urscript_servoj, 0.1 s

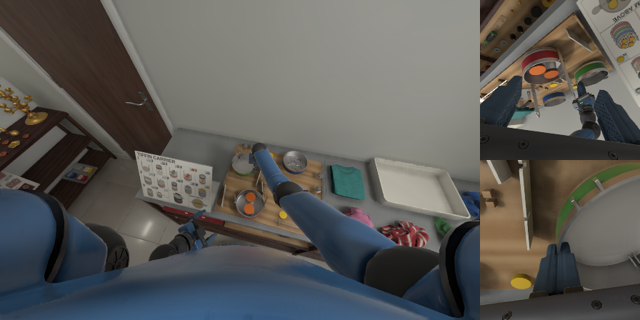R joints -17 35 38 -5 -60 19, 643 -61 67, 24 0 -97, 0 100 0, 4. L joints 10 -59 144 31 -54 -85, 234 148 237, 59 -32 -74, 76 52 38, 94. Torso joints 822. Base. Camera 101 5 935, 55 4 -84, 7 -100 0
servoj([-0.2949, 0.6154, 0.6623, -0.0829, -1.0502, 0.3288]) # right
rq_move(245) # right
servoj([0.1697, -1.0284, 2.5124, 0.5417, -0.9412, -1.4766]) # left
rq_move(0) # left
set_torso([0.822])
set_base([0.000, 0.000, 0.0000])

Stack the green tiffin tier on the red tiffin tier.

servoj([-0.2932, 0.6157, 0.6626, -0.0782, -1.0493, 0.3262]) # right
rq_move(255) # right
servoj([0.1750, -1.0288, 2.5120, 0.5450, -0.9437, -1.4829]) # left
set_torso([0.827])
set_base([0.000, 0.000, 0.0001])
